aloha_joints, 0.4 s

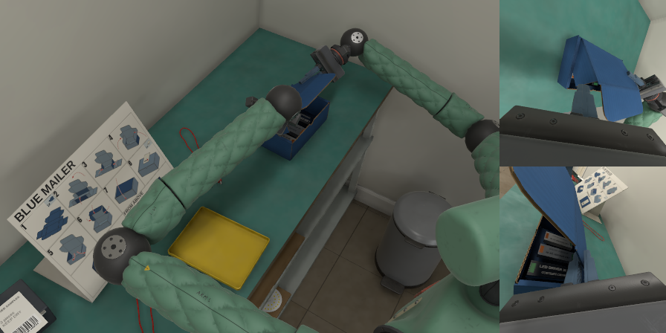R joints 55 52 -39 86 128 -76 -112, 851 -323 138, 5 93 -35, 67 23 70, 7. L joints 89 25 -77 111 70 -76 110, 736 -133 178, 40 -40 -82, 27 -80 53, 0. Torso joints 458. Base. Camera 35 543 1127, 50 -40 -77, -61 -79 1
[1.554, 0.435, -1.341, 1.943, 1.228, -1.321, 1.921, 0.00, 0.956, 0.904, -0.672, 1.509, 2.234, -1.329, -1.955, 0.06, 0.458, 0.000, 0.000, 0.000]

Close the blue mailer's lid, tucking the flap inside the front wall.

[1.708, 0.320, -1.387, 1.929, 1.153, -1.539, 2.046, 0.00, 0.956, 0.903, -0.673, 1.507, 2.232, -1.330, -1.953, 0.05, 0.458, 0.000, 0.000, 0.001]
